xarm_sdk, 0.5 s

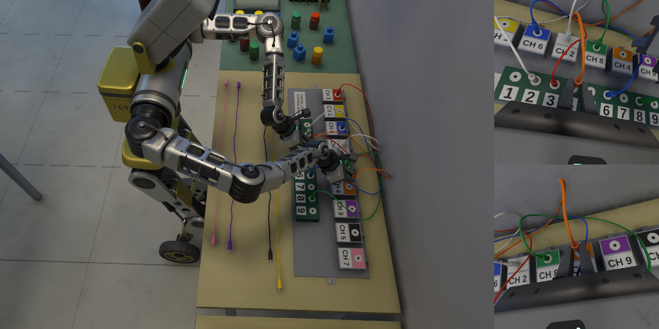R 665 -114 95, 67 5 -74, 8 -100 0, 12. L 522 7 95, 67 6 -74, 8 -100 -1, 12. Base. Camera 381 -786 1205, -5 52 -85, 99 11 0
right.set_servo_cartesian([664.8, -113.6, 94.6, -179.9, -42.0, 4.4])
right.set_gripper_position(94)
left.set_servo_cartesian([522.2, 7.3, 94.5, -179.5, -42.0, 4.1])
left.set_gripper_position(94)
base.move(0.0, 0.0, 0.0)

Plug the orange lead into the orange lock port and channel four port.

right.set_servo_cartesian([664.4, -113.7, 85.3, -179.9, -42.0, 4.3])
right.set_gripper_position(0)
left.set_servo_cartesian([522.0, 8.1, 86.1, -179.4, -42.1, 4.1])
left.set_gripper_position(1)
base.move(-0.1, 0.1, 0.0)
